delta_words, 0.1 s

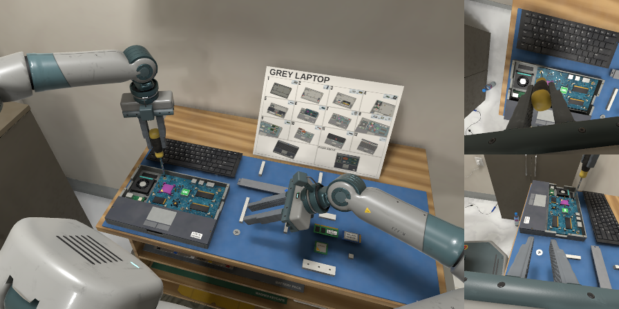R 47 756 522, -76 61 21, 27 1 96, 32. L -220 699 726, 0 100 0, 100 0 9, 29. Base. Camera 1696, 0 72 70, 100 0 0

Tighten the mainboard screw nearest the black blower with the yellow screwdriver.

R right 0 L left 2 down 2 away 1 cw 37 close 9 B500500500
